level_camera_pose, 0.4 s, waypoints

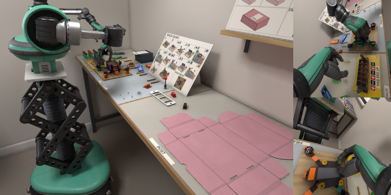R -282 399 1316, 0 100 1, -100 0 -7, 22, tips 15 28 124, 23 65 125, 6 66 125, -10 40 66, -21 39 60. L -361 309 1522, 0 100 0, -92 0 39, 21, tips 15 -22 125, 16 -72 125, 6 -44 75, -10 -40 66, -21 -39 60. Base. Camera 494, 0 47 88, 100 1 0
R430600579500600501400500493022t500500500i500500500m500500500r500500500l500500500 L410577630500600500408500539021t500500500i500500500m500500500r500500500l500500500 B500500500

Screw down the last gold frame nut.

R430600579500600500411500455022i501500500r500500499 L410577630500600500408500539022i500501500m500500501
